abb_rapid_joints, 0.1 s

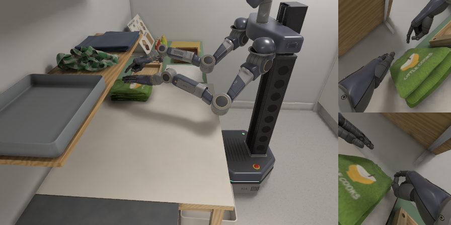R joints -34 70 63 56 -14 -46 -48, 769 -48 883, 46 15 -87, 83 28 49, 0, tips 33 78 94, 29 110 121, 5 40 64, -10 38 59, -22 38 55. L joints 35 63 -64 73 47 -39 8, 717 148 875, 45 -16 -88, -82 33 -48, 30, tips 55 -104 75, 27 -144 97, 5 -154 101, -18 -145 98, -40 -123 85. Torso joints 443. Base. Camera 507 1278 1505, 3 -82 -57, -100 -2 -2
T_ROB_R: MoveAbsJ [-34.2,69.7,62.5,56.1,-14.3,-46.2,-47.8], vmax, fine, tool0;
T_ROB_R: g_MoveTo 0.0;
T_ROB_R: Set_thumb [33.0,77.8,94.0];
T_ROB_R: Set_index [28.7,110.1,121.5];
T_ROB_R: Set_middle [5.4,40.4,63.9];
T_ROB_R: Set_ring [-9.7,37.7,59.0];
T_ROB_R: Set_little [-22.1,37.6,54.6];
T_ROB_L: MoveAbsJ [35.3,63.1,-63.6,73.1,47.1,-39.1,7.9], vmax, fine, tool0;
T_ROB_L: g_MoveTo 29.9;
T_ROB_L: Set_thumb [55.3,-103.8,74.7];
T_ROB_L: Set_index [26.9,-143.7,96.9];
T_ROB_L: Set_middle [4.6,-153.6,101.5];
T_ROB_L: Set_ring [-17.7,-144.7,97.5];
T_ROB_L: Set_little [-40.2,-122.6,85.4];
Set_torso [443.1];
Set_base [0.0,0.0,0.0];

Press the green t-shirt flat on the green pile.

T_ROB_R: MoveAbsJ [-29.3,72.1,62.9,48.6,-13.2,-43.8,-50.3], vmax, fine, tool0;
T_ROB_R: Set_thumb [33.0,78.4,94.8];
T_ROB_R: Set_middle [5.4,40.0,64.7];
T_ROB_R: Set_ring [-9.7,37.7,58.9];
T_ROB_R: Set_little [-21.9,37.6,55.2];
T_ROB_L: Set_thumb [55.3,-103.8,74.6];
T_ROB_L: Set_index [27.0,-143.2,97.2];
T_ROB_L: Set_ring [-17.6,-144.6,97.7];
T_ROB_L: Set_little [-39.8,-123.1,84.5];
Set_base [-0.2,0.0,0.0];
